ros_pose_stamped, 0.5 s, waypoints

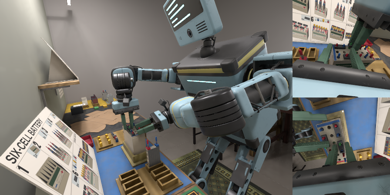R 505 -103 148, 0 0 -100, 100 0 0, 22. L 474 -54 144, 94 -24 -23, -25 -97 3, 50. Base. Camera 674 485 408, -41 -88 -22, -89 44 -10
right_pose: {position: {x: 0.5051, y: -0.1031, z: 0.1478}, orientation: {x: -0.708, y: -0.706, z: 0.000, w: 0.002}}
right_gripper: {position: 0.0220}
left_pose: {position: {x: 0.4737, y: -0.0538, z: 0.1439}, orientation: {x: 0.780, y: -0.089, z: 0.613, w: 0.087}}
left_gripper: {position: 0.0496}
base: {forward: 0.0000, left: 0.0000, turn_left: 0.000}

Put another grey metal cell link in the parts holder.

right_pose: {position: {x: 0.5059, y: -0.1035, z: 0.1443}, orientation: {x: -0.708, y: -0.706, z: -0.001, w: 0.002}}
right_gripper: {position: 0.0000}
left_pose: {position: {x: 0.4727, y: -0.0524, z: 0.1307}, orientation: {x: 0.792, y: -0.103, z: 0.598, w: 0.072}}
